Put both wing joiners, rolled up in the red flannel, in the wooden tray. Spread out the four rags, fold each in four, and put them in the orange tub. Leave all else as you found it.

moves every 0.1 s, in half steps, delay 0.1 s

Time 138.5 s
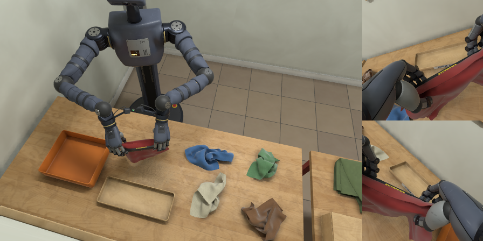C558 R427754368522598502511500401037t515523625i521575626m504575626r487567621l472569609e349719438 L465754372479598498489500599037t515482624i521430626m504430625r487430621l472435609e528724455

hold
hold
hold
hold
hold
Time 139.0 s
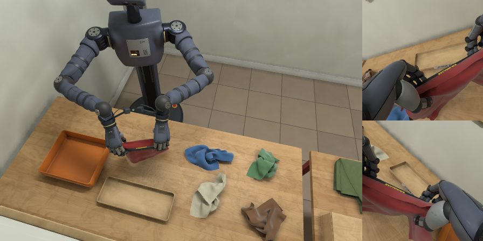C558 R427754368522598502511500401037t515523625i521575626m504575626r487567621l472569609e349719438 L465754372479598498489500599037t515482624i521430626m504430625r487430621l472435609e528724455

hold
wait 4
R501502490 L503500490
R502504478 L504504478
R503508466 L505506465
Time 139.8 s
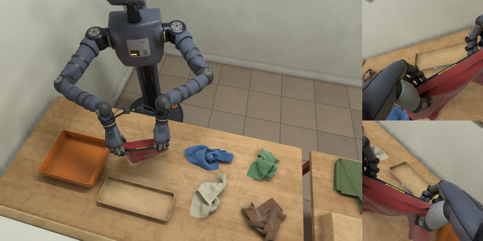C558 R427755367522598502511500401037t515523625i521575626m504575626r487567621l472569609e349719438 L465754371479598498490500599037t515482624i521430626m504430625r487430621l472435609e528724454

R505512461 L505512461
R504524472 L504524472
R501536488 L503536488
R498542504 L500542504
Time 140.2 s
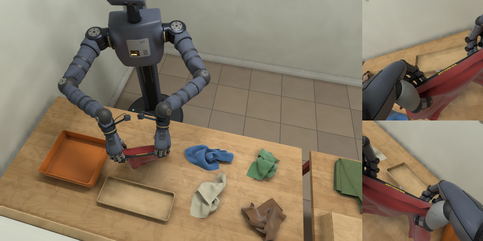C558 R428758360522598503511500401037t515523625i521575626m504575626r487567621l472569609e354720436 L466758364478598498490500599037t515482624i521430626m504430625r487430621l472435609e524725452

R497540516 L498540518e513518511
R496538528 L498538528
R497534534 L499534534
R495534537e475512512 L495534537
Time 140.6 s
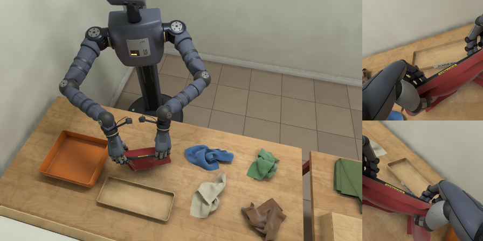C558 R428767362522598503511500401037t515523625i521575626m504575626r487567621l472569609e352725438 L466767367479598498489500599037t515482624i521430626m504430625r487430621l472435609e526729454

R495532537 L497532536
R495532539500500502500 L495532539r501502500
R495532539 L497532538
R495532537 L497532536
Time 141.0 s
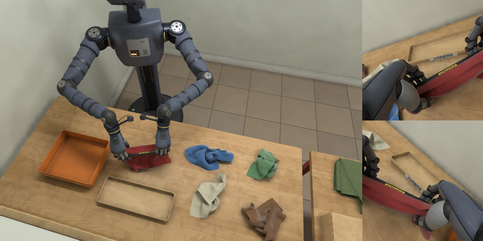C558 R427774370522598502511500401037t515523625i521575626m504575626r487567621l472569609e347728441 L465774375479598497489500599037t515482624i521430626m504430625r487430621l472435609e530734458

R495532537 L497532536500500500500
R495532537 L495530537r500503499
R495532539 L495532539
R495532539 L497532538e515512515
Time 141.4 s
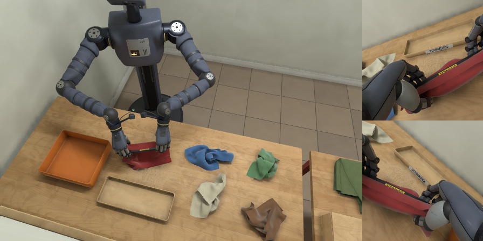C558 R426781378521598502511500401037t515523625i521575626m504575626r487567621l472569609e343732444 L464781382479598497490501599037t515482624i521430626m504430626r488430622l472435609e533738462

R495530539 L495530539
R496528541e483510514 L496526541
R496524543e481506514 L496524543
R496520547 L496520545r500502500
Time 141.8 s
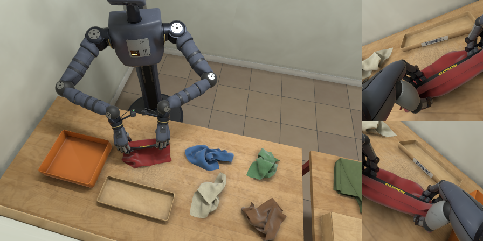C558 R425788387521598502511500401037t515523625i521575626m504575626r487567621l472569609e340735447 L463788391479598497490501599037t515482624i521430626m504430626r488430621l472435609e536742466

R496516547 L496518547
R494516547 L494516547
R494518547 L494516547r500503499
R494516547 L494516547
